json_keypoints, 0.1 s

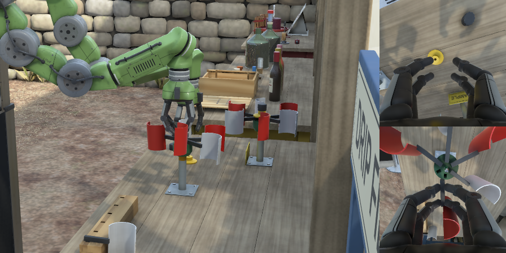R 548 -53 206, -1 -3 -100, 99 11 -1, 3, tips 18 -10 146, 18 10 146, -18 9 147, -18 -10 146. L 510 294 111, 0 0 -100, 31 95 0, 37, tips 19 27 147, 18 -26 147, -18 -26 147, -18 26 146. Base. Camera 929 -1780 718, -19 94 -27, 98 20 1
{"right": {"points": [548.3, -50.0, 326.1, 536.1, -54.5, 206.3, 559.2, -51.9, 206.1], "thumb": [18.5, -9.7, 146.5], "index": [18.4, 9.6, 146.4], "middle": [-18.4, 9.3, 146.6], "ring": [-18.4, -10.0, 146.1]}, "left": {"points": [510.4, 293.6, 230.6, 519.1, 320.8, 110.6, 501.8, 266.8, 110.5], "thumb": [18.7, 26.6, 146.8], "index": [18.4, -26.1, 146.6], "middle": [-18.4, -26.3, 146.6], "ring": [-18.4, 25.9, 146.3]}, "base": [0.0, 0.0, 0.000]}

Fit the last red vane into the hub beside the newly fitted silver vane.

{"right": {"points": [550.0, -42.9, 315.1, 539.8, -45.0, 195.2, 559.8, -44.7, 195.1], "thumb": [18.4, 4.9, 139.4], "index": [18.4, -10.1, 136.5], "middle": [-18.4, -11.6, 136.6], "ring": [-18.4, 9.3, 136.4]}, "left": {"points": [510.3, 293.9, 230.5, 519.1, 321.2, 110.5, 501.8, 266.9, 110.4], "thumb": [18.7, 26.9, 146.9], "index": [18.4, -26.0, 146.5], "middle": [-18.4, -26.9, 146.4], "ring": [-18.4, 26.2, 146.3]}, "base": [-0.1, -0.2, 0.000]}
